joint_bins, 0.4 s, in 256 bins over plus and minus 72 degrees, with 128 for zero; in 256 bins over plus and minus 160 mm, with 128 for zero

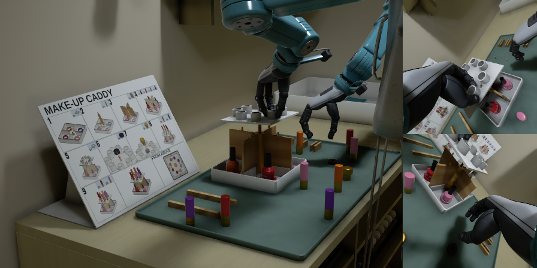R joints 63 48 -114 120 5 -59 92, 352 -161 100, 0 0 -100, 96 27 0, 41, tips 15 19 125, 24 75 125, 6 75 126. L joints 83 26 -111 116 32 -65 87, 404 31 202, 0 1 -100, -92 39 0, 18, tips 15 -29 124, 25 -62 125, 6 -62 126. Torso joints 469. Base. Camera -208 1301 562, 52 -80 -28, -84 -54 -2

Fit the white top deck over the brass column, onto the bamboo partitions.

113 131 127 118 110 132 142 111 128 128 128 128 128 128 128 128 128 126 126 128 126 127 128 129 9 128 128 128 128 128 128 128 128 128 127 128 128 128
